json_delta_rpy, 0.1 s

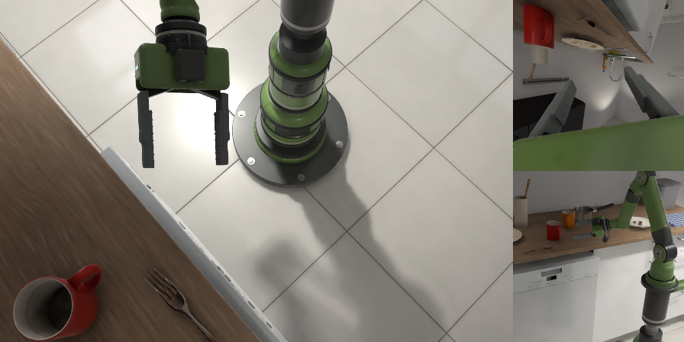R 435 195 1044, 62 72 -31, -78 49 -39, 84. Camera 481 394 1593, -18 -22 -96, -74 67 -2

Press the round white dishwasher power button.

{"arm": {"position": {"x": -4.1, "y": 12.7, "z": -15.0}, "rotation": {"roll": -5.4, "pitch": -0.4, "yaw": 4.0}, "grip": 0.42}}
